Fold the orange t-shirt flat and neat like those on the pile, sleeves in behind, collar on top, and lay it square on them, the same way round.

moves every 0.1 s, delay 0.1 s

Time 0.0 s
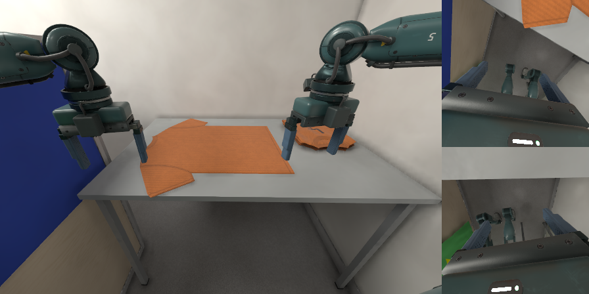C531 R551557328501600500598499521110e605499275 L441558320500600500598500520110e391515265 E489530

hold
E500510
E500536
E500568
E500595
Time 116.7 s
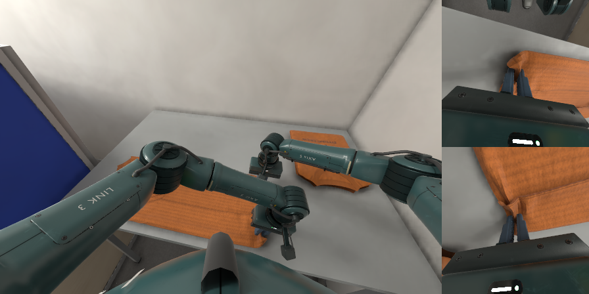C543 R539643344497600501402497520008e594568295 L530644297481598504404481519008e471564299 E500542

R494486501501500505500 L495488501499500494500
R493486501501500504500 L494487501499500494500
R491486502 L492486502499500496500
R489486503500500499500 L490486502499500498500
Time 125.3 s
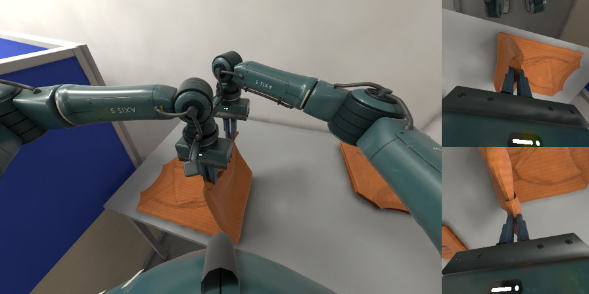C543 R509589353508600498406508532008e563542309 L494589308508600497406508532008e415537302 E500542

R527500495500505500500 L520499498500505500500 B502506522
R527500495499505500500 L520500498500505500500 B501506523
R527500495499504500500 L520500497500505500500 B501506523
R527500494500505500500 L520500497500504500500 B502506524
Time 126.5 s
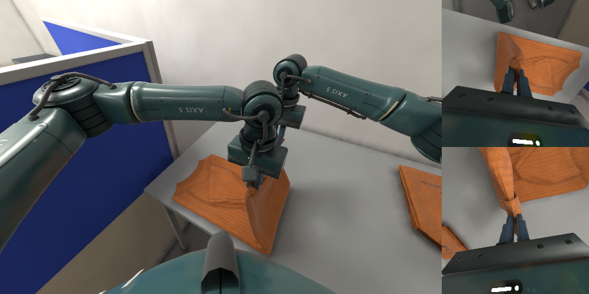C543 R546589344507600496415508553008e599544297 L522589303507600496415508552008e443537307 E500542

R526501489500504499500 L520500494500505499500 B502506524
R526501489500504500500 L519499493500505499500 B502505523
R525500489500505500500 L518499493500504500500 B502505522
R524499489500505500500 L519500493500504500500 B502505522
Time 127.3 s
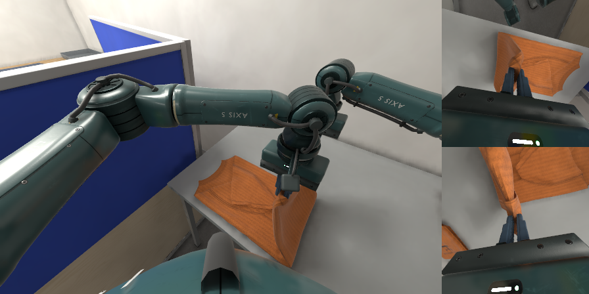C543 R568589335506600495423508563008e615545284 L538589298506600495423508563008e459537305 E500542

R518500490500503500500 L514500494500504500500 B502504517
R517500491500503500500 L513500494500503499500 B502504516
R516500491500503500500 L512500494500503499500 B501504515
R514500491500503500500 L510500494500503500500 B501504514
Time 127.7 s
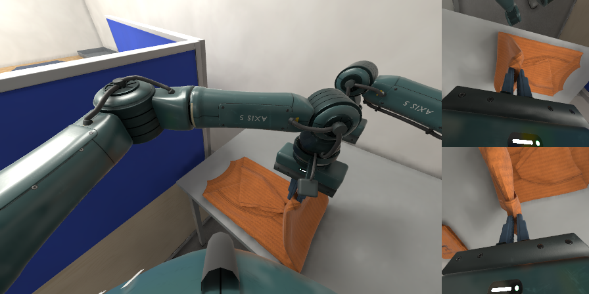C543 R575589331506600495426508567008e620545278 L543589296506600494426508566008e465537304 E500542

R512500492500503500500 L509500494500502500500 B501503512
R511500493 L508500495500502500500 B501503511
R510500494499502500500 L508500496500502500500 B501502510
R508500494 L506499497500502500500 B500502508
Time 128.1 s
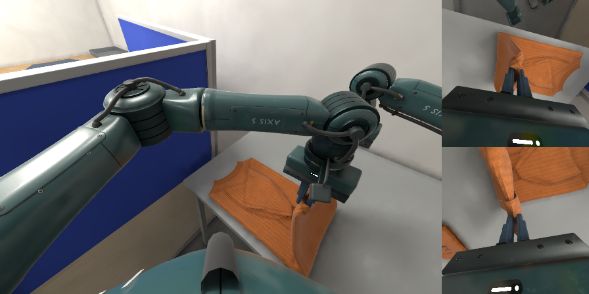C543 R580589328506600495428508569008e623545272 L547589293506600494428508569008e469537303 E500542

R506500496500501500500 L505500498 B500502507
R505499497500501500500 L504500497500501500500 B500501505
R504499498 L503500498 B501501504
R503500498500501500500
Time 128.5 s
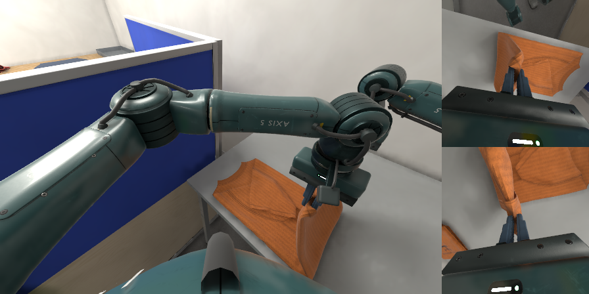C543 R583589326506600494430508571008e625545270 L550589292506600494430508571008e472537302 E500542

hold
hold
hold
hold
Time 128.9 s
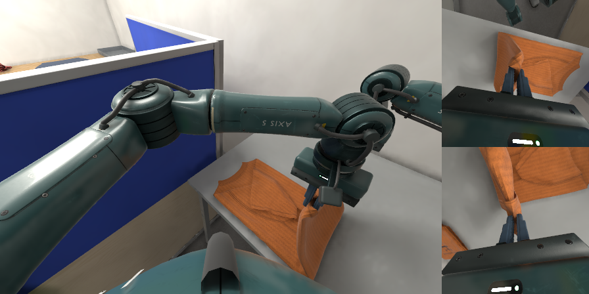C543 R584589325506600494431508571008e625545269 L550589292506600494430508571008e472537302 E500542

hold
E489503
E467509
E445514
E440516
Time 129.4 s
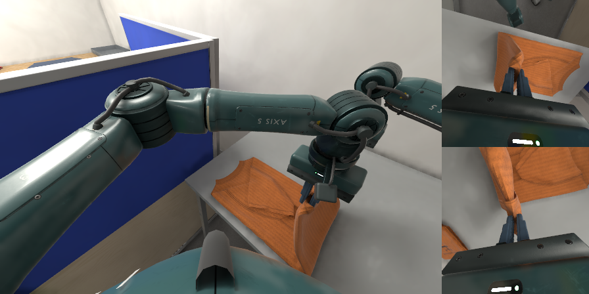C544 R576589331506600494425508566008e622544278 L545589295506600494425508566008e466536300 E496543

E456511
hold
hold
hold
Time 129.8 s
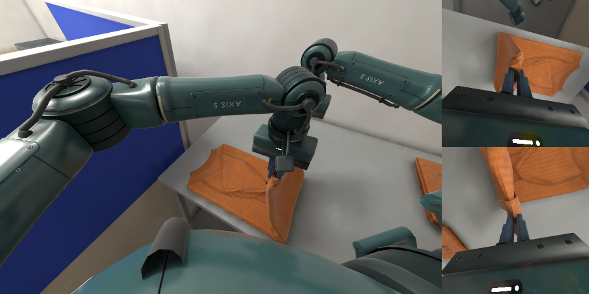C547 R556588343507600495415508552008e610543299 L532588303507600496415508551008e454535293 E486546

hold
hold
hold
R499495500 L499495500
R497489500 L497489500
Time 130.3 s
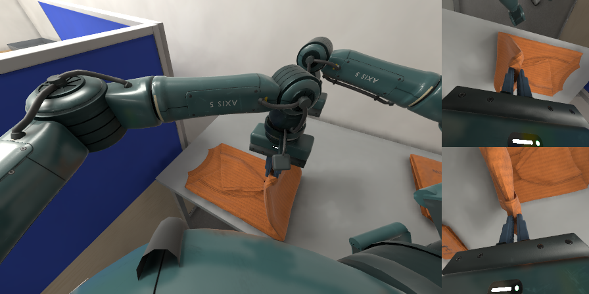C547 R555587344507600495414508551008e610543301 L531588303507600496414508550008e453535292 E485546

R496486501 L496486501
R495487501500500499500 L496486501
R494487502 L495487501499500499500
R494487502499499499500 L494487501
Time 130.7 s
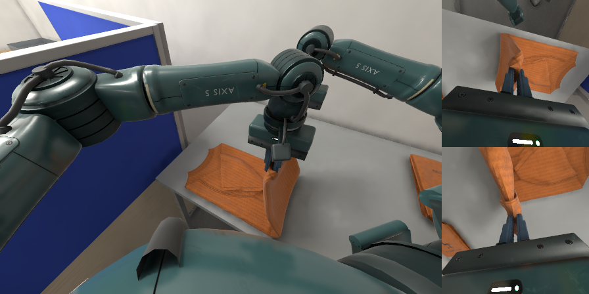C547 R553582344508600496414509551008e608542302 L529582303507600496414509550008e452532292 E485546

R493489502 L493489502
R493491503500500499500e493493506 L493491503500500499500
R492495504500500499500e491490507 L492495504
R490499505499500499500e490493508 L491499505499500499500
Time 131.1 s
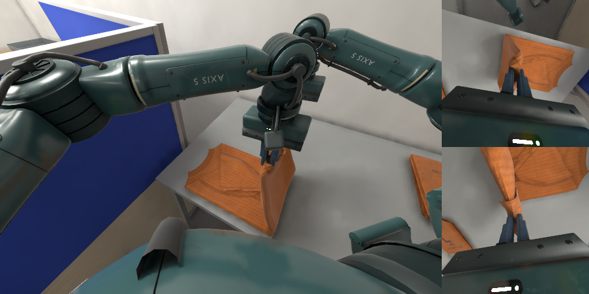C547 R550577346509599495414510550008e604538306 L526577305509599495414510550008e448530292 E485546

R489504506499500498500e489498509 L489504507499500499500
R489508507499500498500 L488508507499500498500
R487513508499500498500 L487513507499500498500
R486515508499500498500 L487515508499500498500
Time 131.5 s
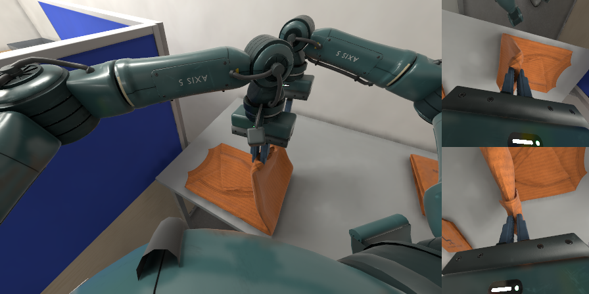C547 R546579348511599493414513550008e600538309 L521579307511599494414513550008e444532293 E485546

R487516508499500498500 L487516509499500498500
R488516508499500498500 L487516508499500498500
R488517507 L488517507499500499500
R488517507499500499500 L488517507499500499500
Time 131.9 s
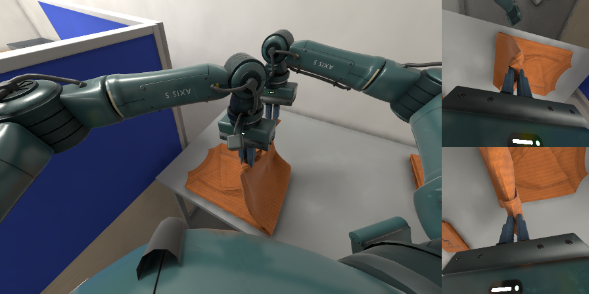C547 R539587352514599492415517550008e592540314 L515587311514599492415516550008e436538293 E485546

R489517506499500498500 L489517506499500498500
R490518506 L489518506499500498500
R490518506500500499500 L490518506
R490518506499500498500 L490518507499500499500
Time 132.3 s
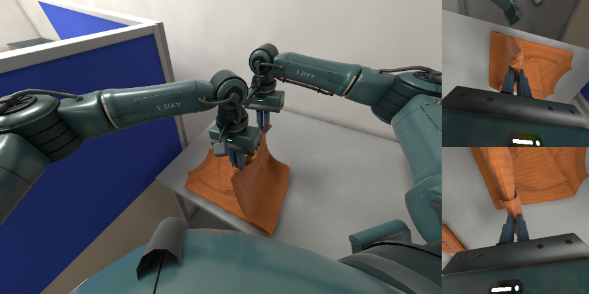C547 R535595355517598490415519550008e587543317 L511595313516598491415519550008e431543292 E485546

R489518506 L489518507499500498500
R489517507499500499500 L488518507499500498500
R489517507499500499500 L489517506499500499500
R489517506500500499500 L489517506499500499500
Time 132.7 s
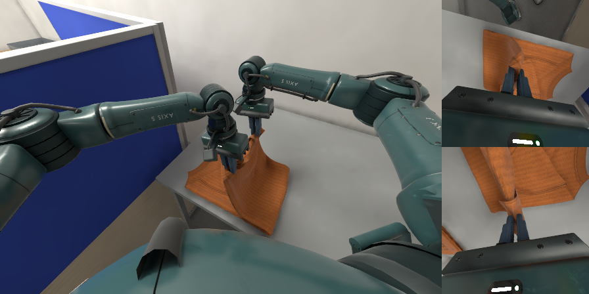C547 R530603357519598489416522549008e580547320 L506603316519598489416522549008e427548291 E485546

R489517506500500498500 L489517506
R490516506 L489516507500500499500
R490516507499500499500 L490515506499500498500
R490516506499500499500 L490516506
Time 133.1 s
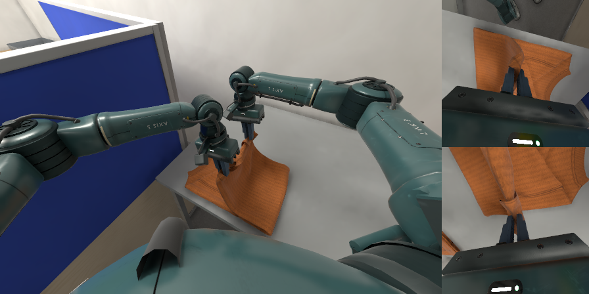C547 R525610360521597488416524549008e573550321 L501610319521597488416524549008e424552290 E485546

R490515505 L490515506
R490514505500500499500 L491515505500500499500
R491514506500500499500 L492514505
R492514505499500499500 L492514505499500499500
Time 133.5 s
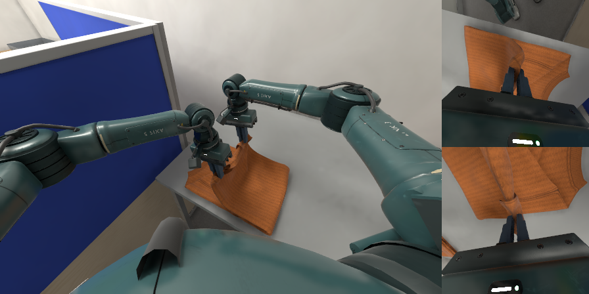C547 R521616362522597487417526549007e568552322 L498616321522597487417525549008e422555289 E485546

R493514504499500499500 L492514505499500499500
R493513504500500499500 L492513504
R493512504500500499500 L493512504500500499500
R494511504 L494511503
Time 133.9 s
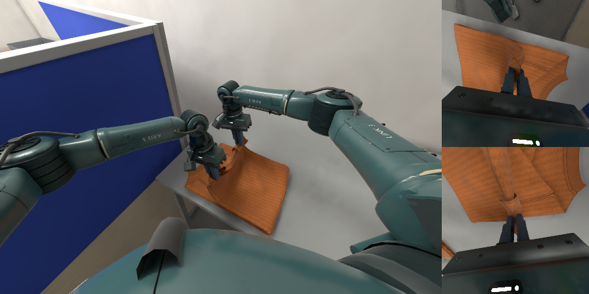C547 R518622364524596486417528549007e559555323 L494622323523596486417527549008e420559287 E485546

R495510503500500499500 L495510503499500499500
R495509503 L496509503
R495508503 L496508503500500499500
R497507502499500499500 L496507502500500499500
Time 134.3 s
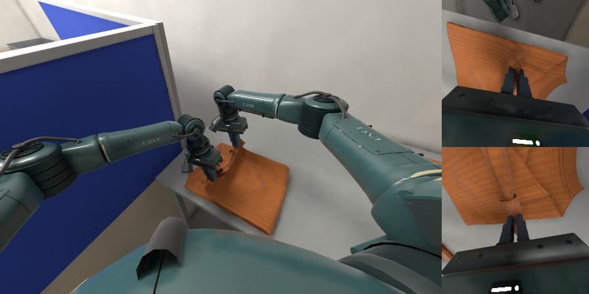C547 R516626366525596486417529549007e555557322 L492626324525596486417529548008e420561287 E485546

R498504501 L498504501
hold
L500500500
hold
R500500500
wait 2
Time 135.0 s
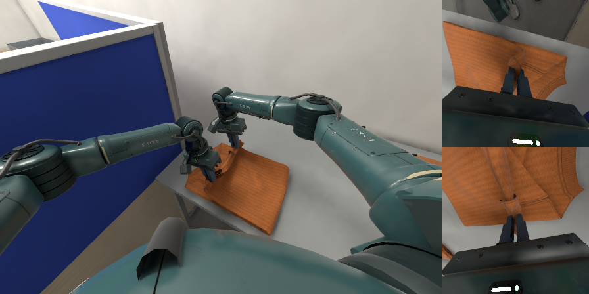C547 R515628366525596485418530548007e553558322 L491627325525596485417529548008e420562286 E485546

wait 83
R499501500 L499501501
R498502501 L497502501499500499500
R496504501 L495504502498500498500
R495505502 L494505502498500497500
R495506502 L494506502499500497500
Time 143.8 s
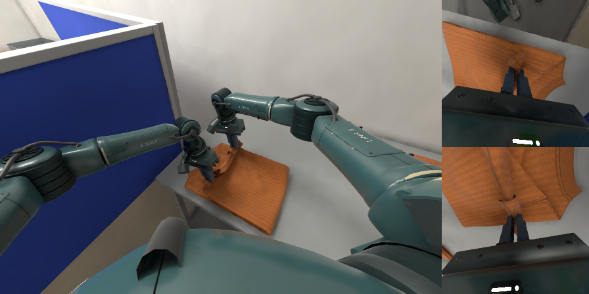C547 R514629366525596485418530548007e550559322 L489629325528595483418532548008e419563286 E485546

R495506502 L494506503499500497500
R495506502 L493506503498500497500
R495507502 L493507503498500496500
R495507501 L493508502498500496500
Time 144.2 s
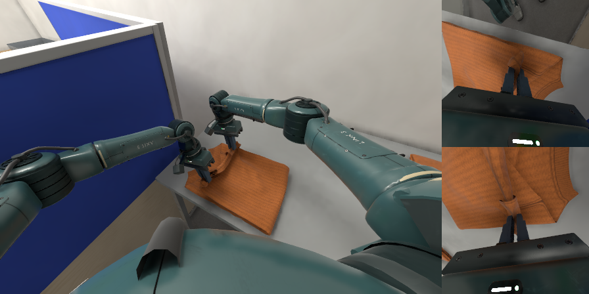C547 R512632367525596485418530548007e546560321 L487632327532593481420537547008e417566284 E485546

R496507501500500499500 L494507502498500497500
R496507501 L495506502498500498500
R496506502 L496506502498500498500
R497505501 L496505502499500498500
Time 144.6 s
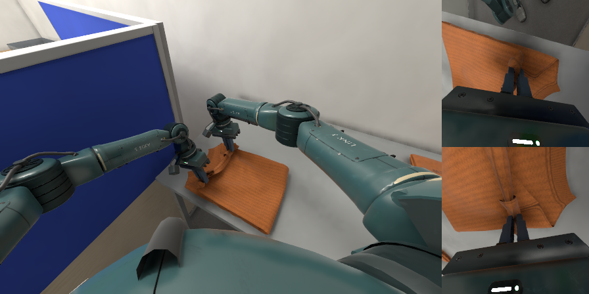C547 R510635368526595485418530548007e541562320 L484635328536591478421542545008e417568283 E485546

R498503501499500499500 L497504501500500498500
R499502501
R499501500500500500500
hold
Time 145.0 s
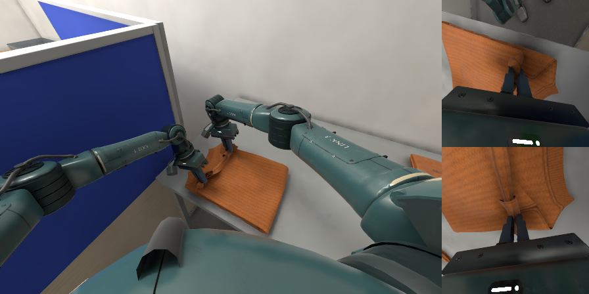C547 R509636368527595484418531548007e538562320 L484636328538590478422544545008e417569283 E485546

hold
hold
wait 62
R500500500500500500508 L500500500499500500508
hold
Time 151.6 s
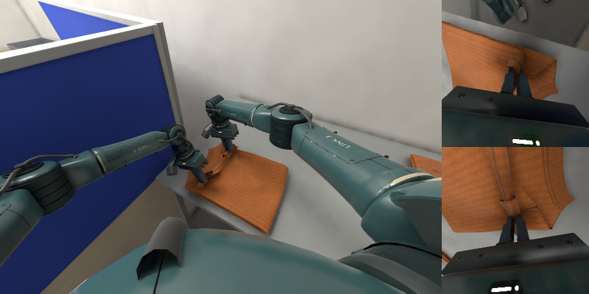C547 R509636368527595484418531548009e539562320 L483636328538590478422544545012e417569283 E485546

L500500500500500500500
hold
R500500500500500500510 L500500500500500500510
hold
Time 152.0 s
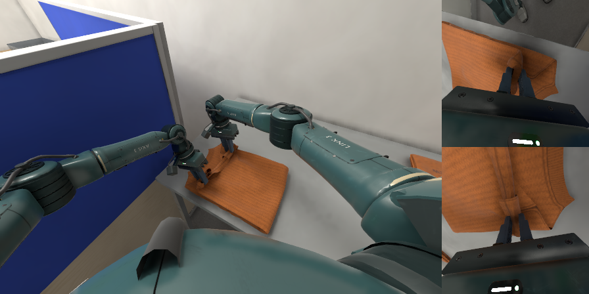C547 R509636368527595484418531548024e539562320 L483636328538590478422544545025e417569283 E485546

hold
hold
R500500500500500500508 L500500500500500500508
hold
R500499500
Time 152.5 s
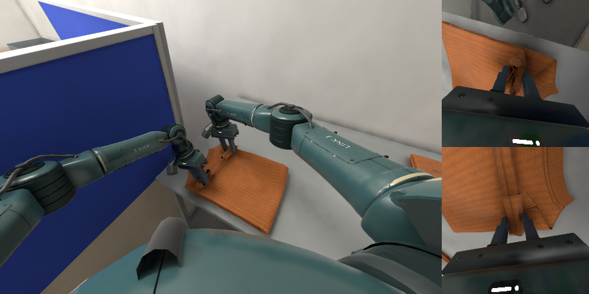C547 R509636368527595484418531548033e539562320 L483636328538590478422544545034e417569283 E485546

R499496501501500501500 L499496501501500501500
R498492501501500502500 L497491502502500503500
R498490502501500503500 L496488502503500504500
R498490502502500503503 L496488502503500505503
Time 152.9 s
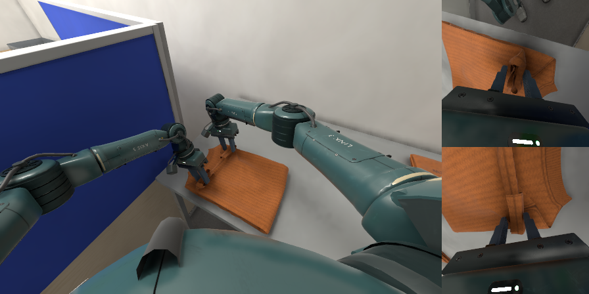C547 R509634368525596485417529548033e541561321 L483633328535591480421541546034e416567283 E485546

R498490501502500503500 L496488502503500505500
R499489500502500503500 L498488502503500505500
R500489500502500504500 L499490501503500505497
R500490500502500504494 L501491500503500506494
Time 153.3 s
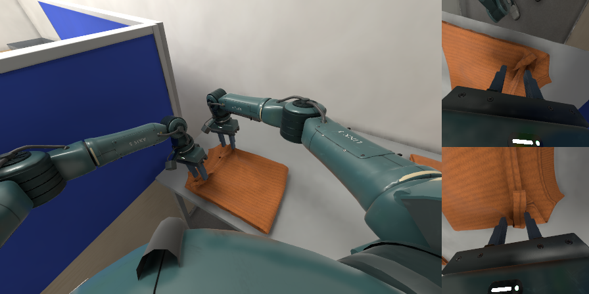C547 R508629369520597489416523549036e548558322 L481628329528595484418532548036e415562285 E485546

R502491499502500504500 L503492498503500506500
R505491497503500505493 L505492498504500506496
R507492496503500505500 L507493497504500506500
R508493495502500505493 L509494496503500506495
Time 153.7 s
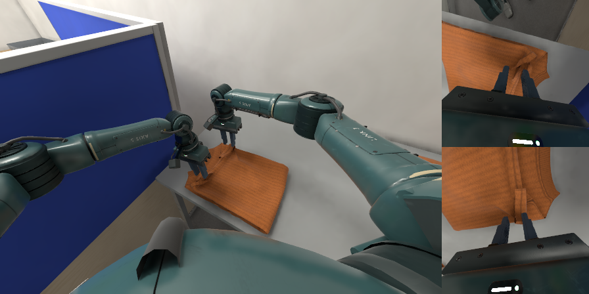C547 R509625368514599492415517550026e555557323 L482625329521597489416524549027e416559286 E485546

R508496495502500504500 L510496496503500506500
R509499495502500504492 L509498496504500506491
R508502495502500504500 L510501495504500506500
R508504495502500504496 L510504495503500506495
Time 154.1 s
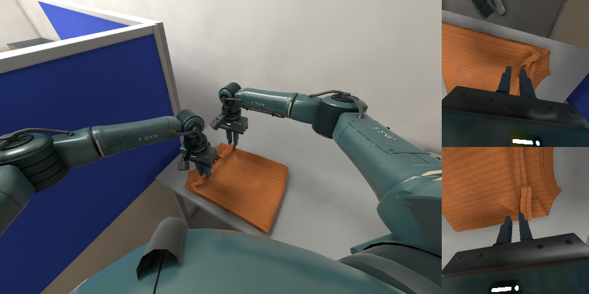C547 R513623366507600496414508550011e568557321 L487623327510599495414512550013e421556288 E485546

R508506495502500503500 L511506495502500505500
R508507496502500503495 L511507495502500505493
R508507496502500503500 L511507495503500504500
R507507496501500503500 L509507496503500503500
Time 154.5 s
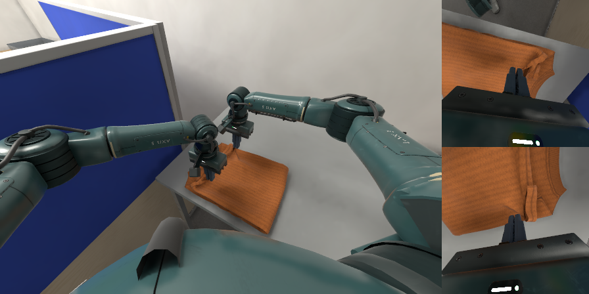C547 R516626364502600499414502550000e575558319 L492626324502600498414503550000e426556290 E485546

R504504497 L506504497501500502500
hold
L500500500500500500500
hold
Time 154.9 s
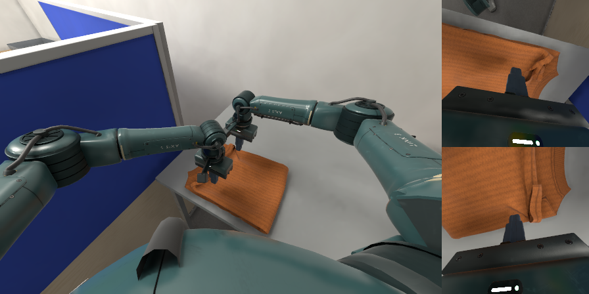C547 R518627363500600500414500550000e577559319 L494627323500600500414500550000e428556290 E485546

R500501501 L500501500
R500505501 L500505500
R500510501 L500510501
R500513501 L500513501
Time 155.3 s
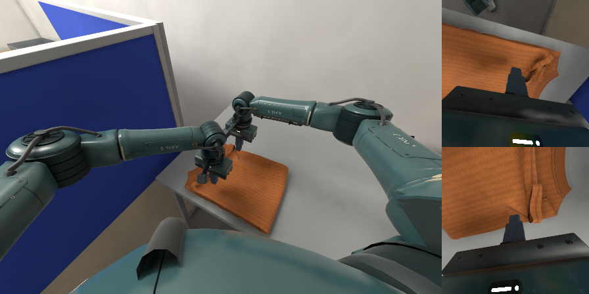C547 R518629363500600500414500551000e576559319 L494629324500600500414500550000e428556290 E485546

R500514501 L500513501
R500513501 L499512502
R499512502 L499512503
R499512503501500500500 L499512503
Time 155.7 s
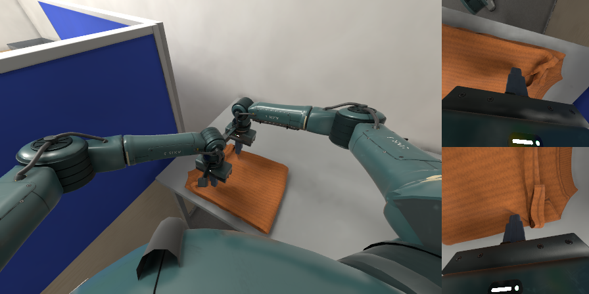C547 R518634364500600499414500550000e575561319 L493634324500600500414500550000e430559290 E485546

R498511503501500501500 L498510503500500501500
R494508506502500502500 L494508505501500502500
R489506509502500503500 L490507508502500503500
R486504509502500504500 L488505509503500504500
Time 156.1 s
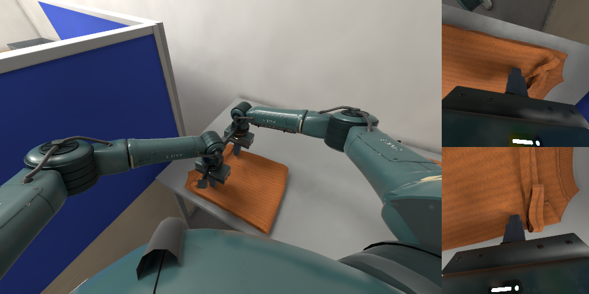C547 R515639366497600502414497550000e572564319 L491639327497600501414497550000e431561289 E485546

R486502508502500504500 L487502509503500504500
R486501508502500504500 L486500508502500504500
R485500509502500504500 L485500509502500503500
R485500509503500503500 L485500509502500503500
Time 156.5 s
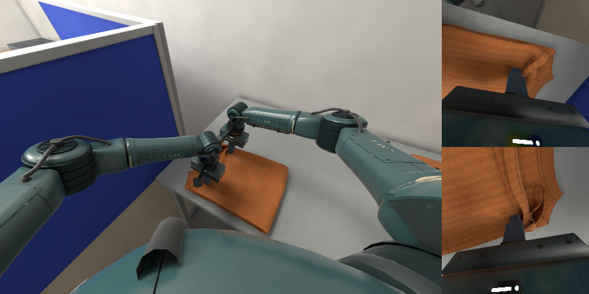C547 R509640370491600504414490550000e567565319 L485640330492600505414490550000e430560289 E485546

R485500509503500503500 L485500509502500504500
R485500509502500503500 L486500508502500504500
R485500509502500504500 L486500509502500503500
R486500509502500503500 L485500509502500503500
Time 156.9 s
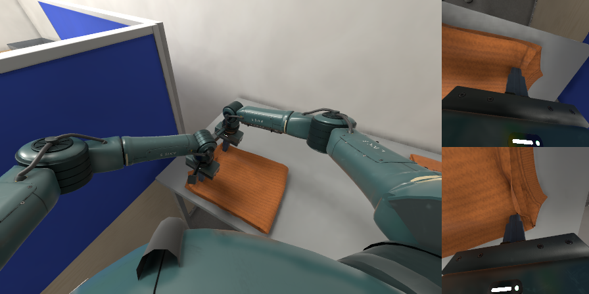C547 R502640374487599508415484550000e562566320 L479640334487599508415485550000e428559289 E485546

R486500508502500503500 L486501508502500503500
R486500508 L487501507
R487501508501500502500 L488500507501500502500
R487500508501500502500 L488500507501500502500
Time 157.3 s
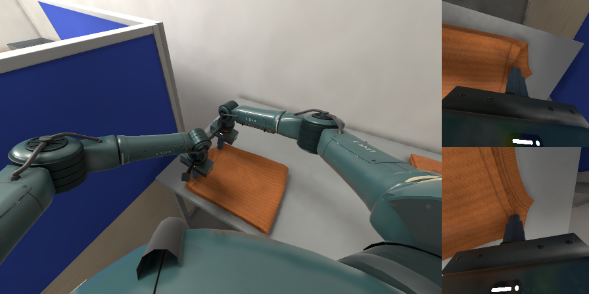C547 R496640377483598510415481549000e556567320 L473640337483598510415481549000e427559289 E485546

R489501507501500502500 L488501507501500502500
R489501506502500502500 L489501507501500502500
R489501506 L490500506501500502500
R491500506501500501500 L491500505501500502500
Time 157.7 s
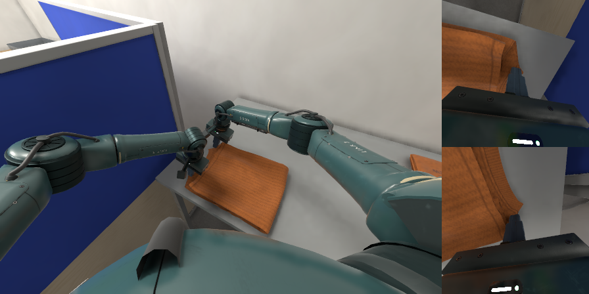C547 R491641380481597511416478549000e550567320 L468640340480597511416477549000e426558289 E485546

R491499505501500501510 L491500505501500501510
R493496504500500500508 L493497504500500499507
R494491503499500499514 L494493503499500497511
R496488503498500497500 L496490501498500496500
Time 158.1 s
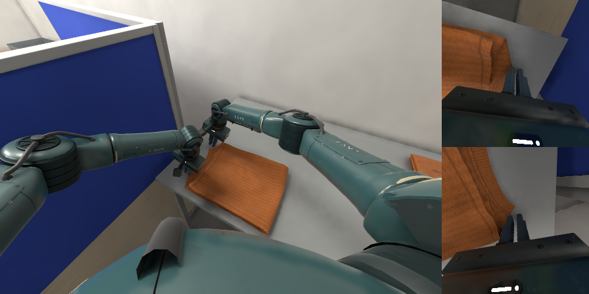C547 R489639382480597511416477549006e546567319 L465639342481597511416478549004e424558289 E485546

R498487501498500496518 L497489500497500496518
R500487500498500495500 L499488499497500495500
R503488499497500495511 L501488498497500495513
R504488497496500494500 L503488497497500495500
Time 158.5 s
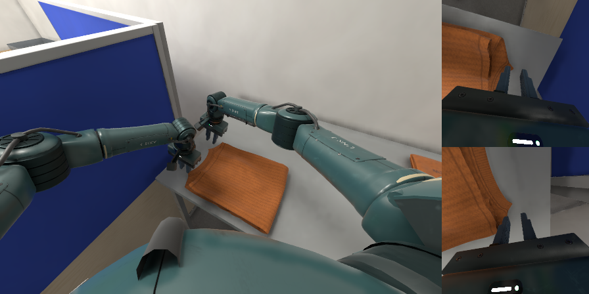C547 R488633382487599508414485550032e540562320 L464634342488599507414486550031e420556288 E485546

R506488496496500494510 L505488496497500495512
R508489495497500494500 L506489495497500495500
R510490494497500495508 L508489495497500495509
R511492494497500495500 L509490494497500495500
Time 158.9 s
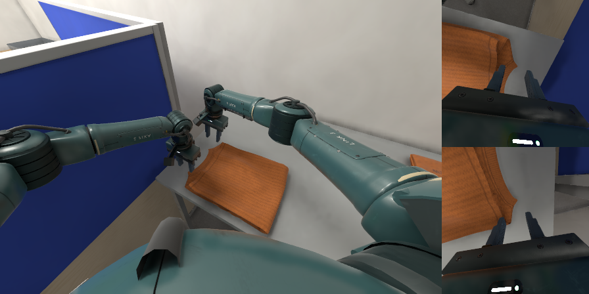C547 R491628380496600503414495550050e539559321 L467629340496600503414495550050e417554287 E485546

R511494494497500495500 L509491494497500496500
R507496495 L506495496
hold
R501500500
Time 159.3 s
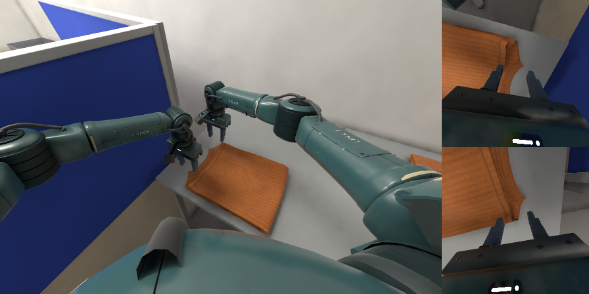C547 R494626378500600500413500550050e542558321 L469626338499600500414499550050e417554287 E485546

hold
R501500500 L500500499
R510498498 L502500496
R522496495500500500504 L503500493500500500504
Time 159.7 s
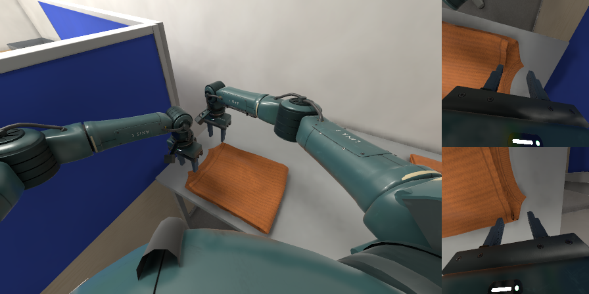C547 R496626378500600500413500550050e544558322 L470626337500600500414500550050e417553287 E485546

R532494492 L505500491
R537493491500500500506 L507500489500500500503
R541493490 L508501486
R544494488499500500503 L508500484500500500504
